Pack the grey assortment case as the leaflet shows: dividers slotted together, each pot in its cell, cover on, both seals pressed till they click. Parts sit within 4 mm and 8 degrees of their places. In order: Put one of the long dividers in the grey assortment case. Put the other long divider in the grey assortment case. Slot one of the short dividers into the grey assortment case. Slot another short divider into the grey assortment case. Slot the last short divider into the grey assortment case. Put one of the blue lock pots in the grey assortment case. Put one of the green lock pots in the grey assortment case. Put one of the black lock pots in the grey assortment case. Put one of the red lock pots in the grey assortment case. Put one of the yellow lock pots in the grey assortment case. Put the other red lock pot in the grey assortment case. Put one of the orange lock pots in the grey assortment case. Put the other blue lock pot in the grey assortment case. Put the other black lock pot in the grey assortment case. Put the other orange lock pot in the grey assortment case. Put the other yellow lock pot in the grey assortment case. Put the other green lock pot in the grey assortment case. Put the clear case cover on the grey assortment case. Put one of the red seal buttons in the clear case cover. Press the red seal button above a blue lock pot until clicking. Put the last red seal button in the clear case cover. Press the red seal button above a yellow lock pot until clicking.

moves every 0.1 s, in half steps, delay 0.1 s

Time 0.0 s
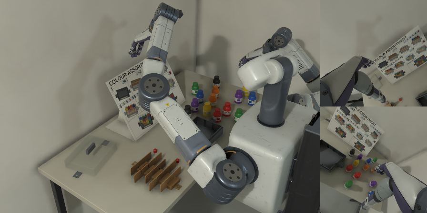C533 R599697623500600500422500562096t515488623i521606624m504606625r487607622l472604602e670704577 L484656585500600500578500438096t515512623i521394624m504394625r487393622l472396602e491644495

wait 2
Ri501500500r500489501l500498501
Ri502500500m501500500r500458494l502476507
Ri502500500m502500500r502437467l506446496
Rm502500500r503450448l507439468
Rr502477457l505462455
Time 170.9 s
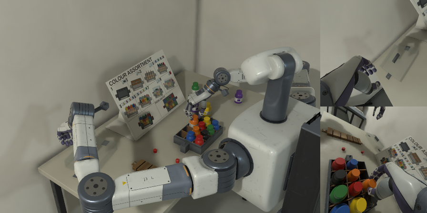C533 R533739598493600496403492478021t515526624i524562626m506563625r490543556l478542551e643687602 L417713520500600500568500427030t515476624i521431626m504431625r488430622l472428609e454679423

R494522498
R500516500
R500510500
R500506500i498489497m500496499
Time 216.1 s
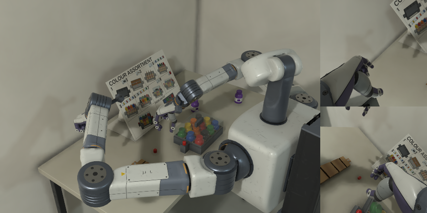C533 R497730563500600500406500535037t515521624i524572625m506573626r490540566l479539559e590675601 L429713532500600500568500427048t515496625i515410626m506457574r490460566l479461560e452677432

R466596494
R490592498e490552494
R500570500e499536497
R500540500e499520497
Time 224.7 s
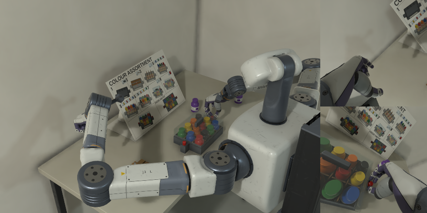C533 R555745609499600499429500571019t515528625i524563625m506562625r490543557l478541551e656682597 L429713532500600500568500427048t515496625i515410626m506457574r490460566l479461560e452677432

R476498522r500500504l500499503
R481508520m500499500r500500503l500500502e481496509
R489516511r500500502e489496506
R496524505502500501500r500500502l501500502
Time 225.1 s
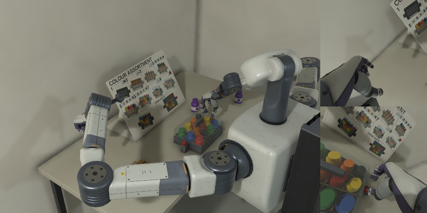C533 R551743613500600499429500571030t514522625i524567625m506568625r490541563l478540556e651681599 L429713532500600500568500427048t515496625i515410626m506457574r490460566l479461560e452677432

R498532504t501506499r500500502
R500540504t502508499r500500502l500500502
R502548505t503510499r500499501
R504552506t504512499r500499501
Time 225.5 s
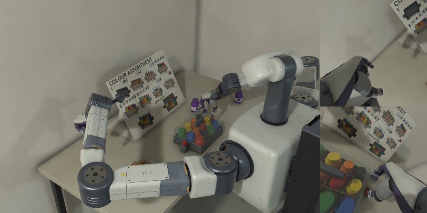C533 R551743613500600500429500570033t512519625i524567625m506567625r490541565l479539558e651681600 L429712532500600500568500427048t515496625i515410626m506457574r490460566l479461560e452677432

R504554506t505512499
Rt506514499
Rt507516499
Rt508517499
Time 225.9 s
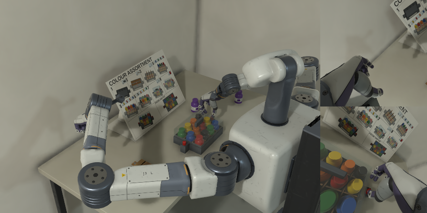C533 R551744612501600500429501570033t511520624i524567625m506567625r490540566l478540559e650682600 L429712531500600500568500427048t515496625i515410626m506457574r490460566l479461560e452677432

Rt509518498
R502542510t509513499i500505500m500506500
R502530510t510512499
R502508510t510512499
R501474507t510512498
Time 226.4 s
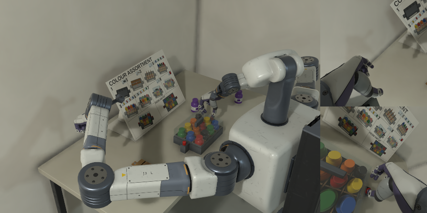C533 R551744613502600499429502570037t513520625i524572625m506572625r490540566l478540559e650682600 L429712532500600500568500427048t515496625i515410626m506457574r490460566l479461560e452677432

R498436506
R497400503t504508498
R502386501t496494501
R506384502t494490502e509462495
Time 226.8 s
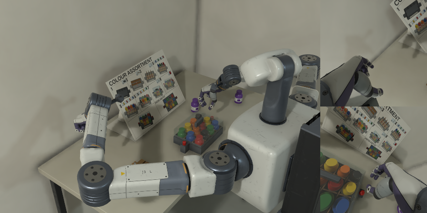C533 R551729614500600500429500571027t521530623i524572625m506573625r490540566l478540559e652678599 L429712532500600500568500427048t515496625i515410626m506457574r490460566l479461560e452677432

R519400523t494491501
R538428550
R553458570
R559480577
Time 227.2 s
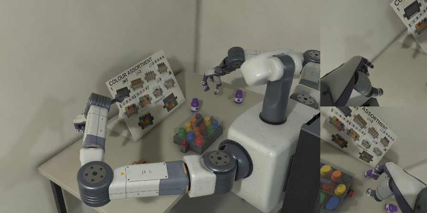C533 R557713621500600500429500571036t515521624i524572625m506573625r490540566l478540559e657674596 L429713532500600500568500427048t515496625i515410626m506457574r490460566l479461560e452677432

R550494566
R536502549
R519502527
hold
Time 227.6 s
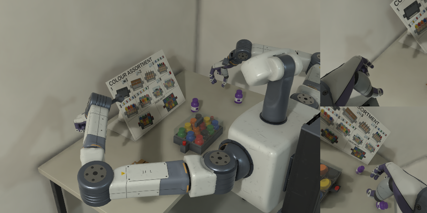C533 R564713631500600500429500571036t515521624i524572625m506573625r490540566l478540559e662675594 L429713532500600500568500427048t515496625i515410626m506457574r490460566l479461560e452677432

hold
hold
R500502500
hold
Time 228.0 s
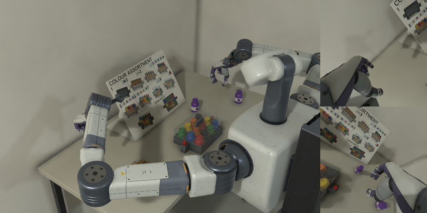C533 R565713631500600500429500571036t515521624i524572625m506573625r490540566l478540559e662675594 L429713532500600500568500427048t515496625i515410626m506457574r490460566l479461560e452677432

hold
hold
hold
hold
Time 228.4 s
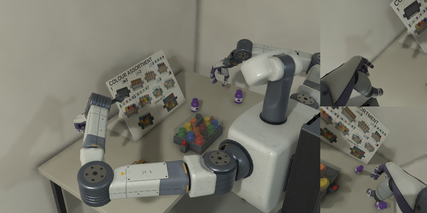C533 R565713631500600500429500571036t515521624i524572625m506573625r490540566l478540559e662675594 L429713532500600500568500427048t515496625i515410626m506457574r490460566l479461560e452677432

done
